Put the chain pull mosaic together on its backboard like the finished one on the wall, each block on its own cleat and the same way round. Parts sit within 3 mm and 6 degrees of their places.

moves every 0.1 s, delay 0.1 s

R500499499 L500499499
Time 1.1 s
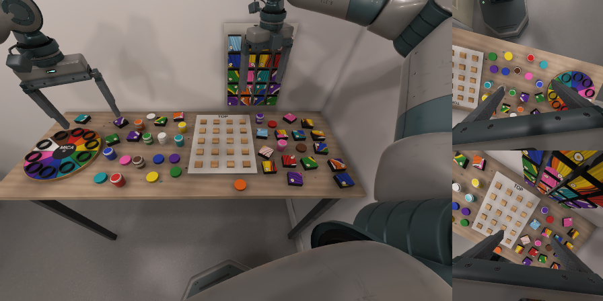C550 R528582395500600500592500539128e600525351 L396587353500600500408500461128e359531278

R500497499 L500498498
R500493498e497495502 L500493498e501495502
R500486498e497488502 L500487498e501489502
R500479498e497480502 L500479499e501481502
R500473498e497475502 L500474498e502476502
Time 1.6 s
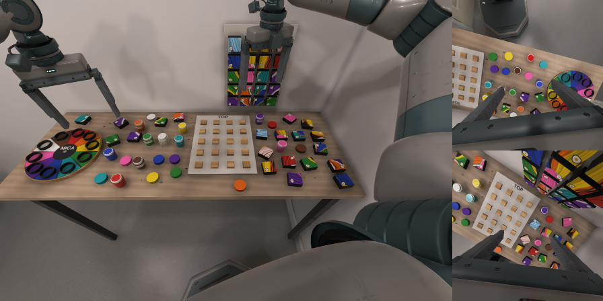C550 R528581395500600500592500539128e600525351 L396587353500600500408500461128e359531278

R500467499e496472502 L500467499e502472502
R500466499e496471502 L500466499e502471502
R499466499e496470502 L500466499e502471502
R499470498e497471502 L500470498e502472502
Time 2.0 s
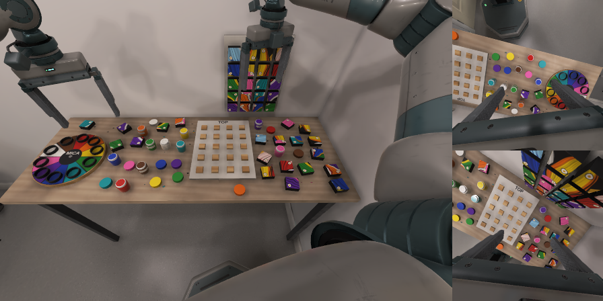C550 R528580395500600500592500539128e600525351 L396586353500600500408500461128e359531278

R499470498e497471502 L499470498e502472502
R500471498e497472502 L499471498e501473502
R500471499e497473502 L499472499e501473502
R500471499e497473502 L500472499e502473502
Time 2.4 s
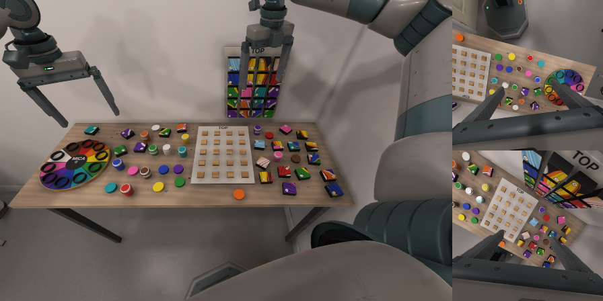C550 R528580395500600500592500539128e600525351 L396585353500600500408500461128e359531278

R500472499e497473502 L500473499e502474502
R500472498e497473502 L500472498e502475502
R500472498e497474502 L500472498e502475502
R500473498e497475502 L500473498e501476502
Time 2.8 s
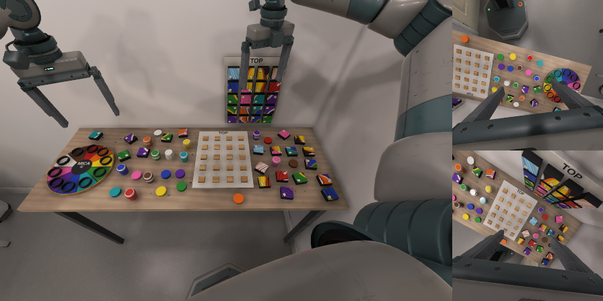C550 R528580395500600500592500539128e600525351 L396585353500600500408500461128e359531278

R499473498e497474502 L500473498e501475502
R499475499e497474502 L500476499e501476502
R500480499e497478502 L500480499e501479502
R500487499e497486502 L500487498e501487502
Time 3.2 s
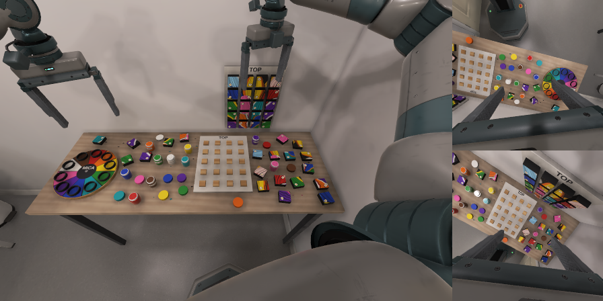C550 R528580395500600500592500539128e600525351 L396586353500600500408500461128e359531278

hold
hold
L499499499
hold
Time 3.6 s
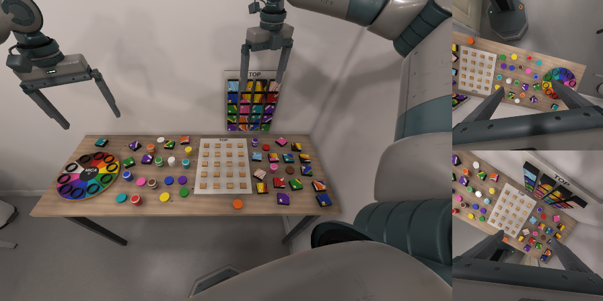C550 R528582395500600500592500539128e600525351 L397587353500600500408500461128e359531278

hold
hold
B502502500
B510509500
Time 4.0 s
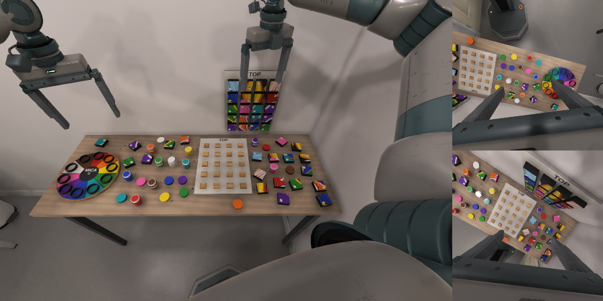C550 R528581395500600500592500539128e600525351 L396587353500600500408500461128e359531278

L499499499 B521520500
B532529499
R491500501 B538535500
B540537500
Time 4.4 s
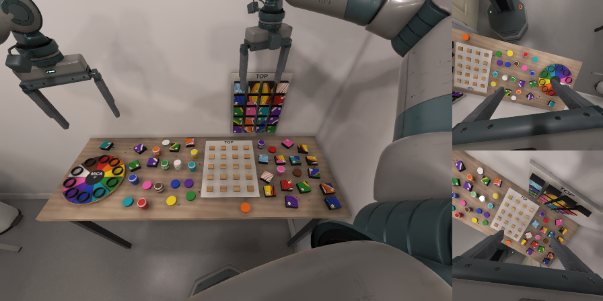C549 R526581396500600500592500539128e600525351 L395586354499600500408499461128e359532277

B537535500
B530528500
B520519500
B509508499
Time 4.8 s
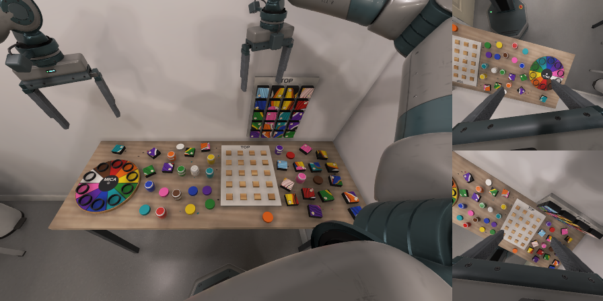C550 R529581394501600500592499539128e604525349 L397588353501600500408500461128e363531276

B503504493
B504507481
B510514465
B515520452
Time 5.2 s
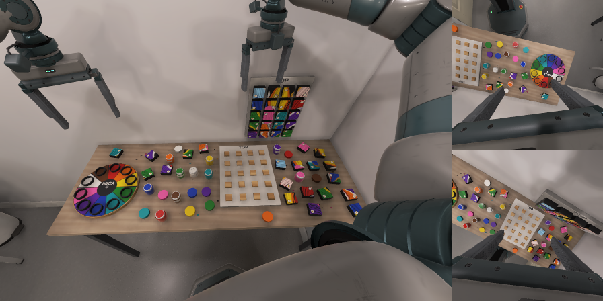C549 R528581395500600500592500539128e598525352 L396586353500600500408500461128e357531276

B519526442
B521529434
B522530429
B522529429
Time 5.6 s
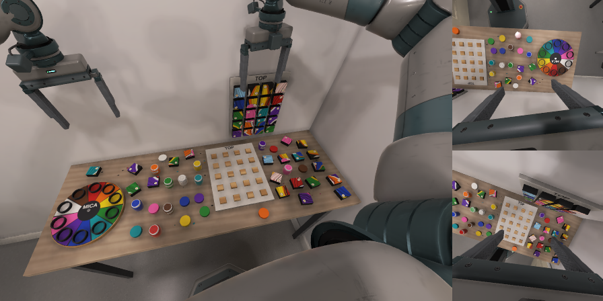C550 R528582395500600500592500539128e599525353 L396587354500600500408500461128e360532273

B521527431
B519524437
B516521447
B512517460
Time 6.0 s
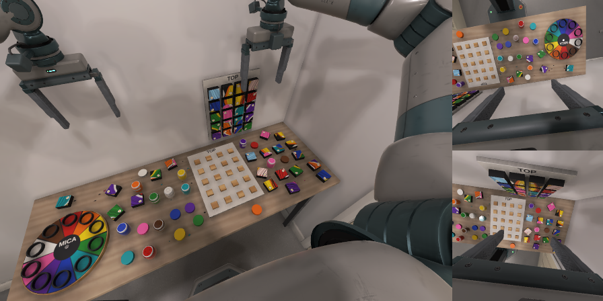C550 R528581395500600500592500539128e599525352 L397587353500600500408500461128e359531274

B508511474
B503505488
hold
hold
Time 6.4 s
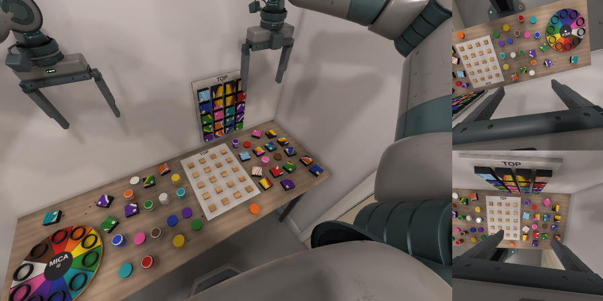C550 R528581395500600500592500539128e601525350 L397587353500600500408500461128e359531277

hold
hold
hold
hold
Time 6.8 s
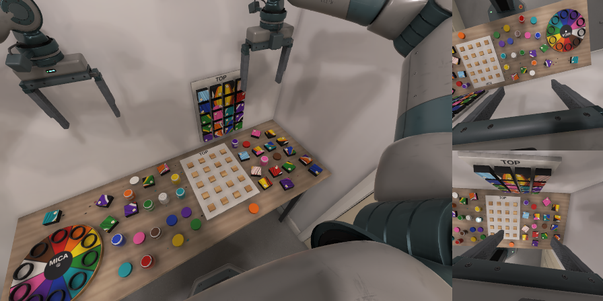C550 R528581395500600500592500539128e600525351 L396587353500600500408500461128e358531278

hold
hold
hold
hold
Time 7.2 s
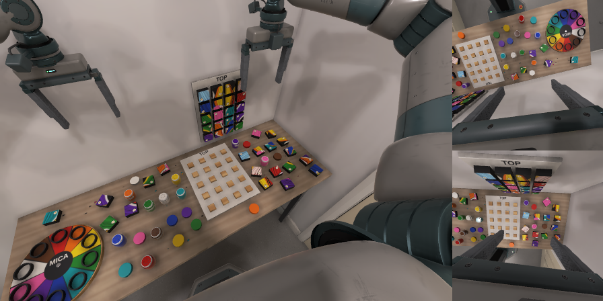C550 R528581395500600500592500539128e600525351 L396587353500600500408500461128e359531278

hold
R501507495500500500460 L500507499500500500460
R503518490500499500460 L501518499500500500460
R507538482500498500460 L503536500500500500460
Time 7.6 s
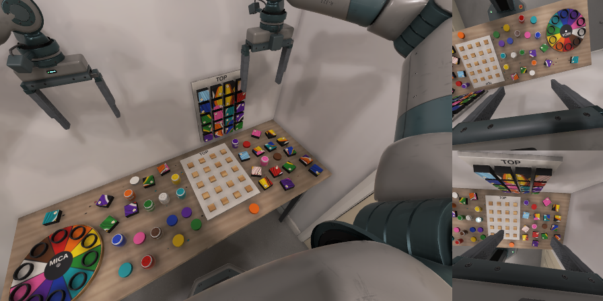C550 R528583394500600500592500539114e600525351 L397588353500600500408500461111e359532278

R510554476500497500463 L504551502500500500466
R513568470500497500500e522531493 L505564503
R514575467500496500500e523531491 L505571503
R514577466500496500500e521532491 L505574503
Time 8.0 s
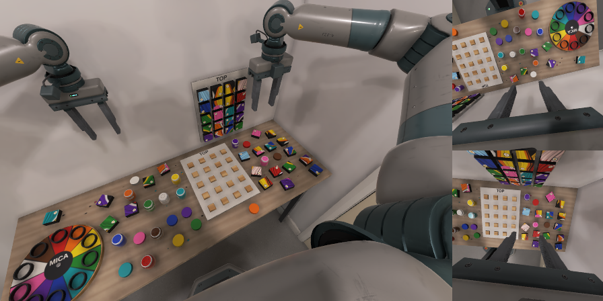C550 R532602387500600500591500542062e607534349 L398606355500600499408500461061e358540279

R514578465500496500500e519531491 L505574502
R514578465500496500500e516532492 L505574503
R514578465500496501500e514533492 L506574503
R514578465500496501500e509531493 L506574503501499500500
